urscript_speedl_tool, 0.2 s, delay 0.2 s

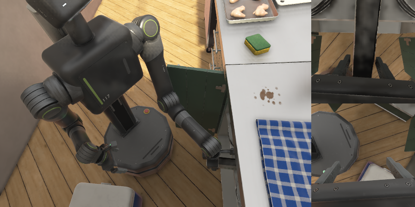R -314 843 264, 32 94 13, 46 -4 -88, 110. L 142 939 261, 15 99 -2, -18 0 -98, 60. Camera 959, -13 82 56, 99 16 0

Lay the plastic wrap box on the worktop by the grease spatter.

speedl(in_tool([0.000, 0.000, 0.000, 0.00, 0.00, 0.00]), a=5) # right
rq_move(0) # right
speedl(in_tool([0.134, 0.001, 0.022, 0.01, -0.11, 0.00]), a=5) # left
rq_move(116) # left
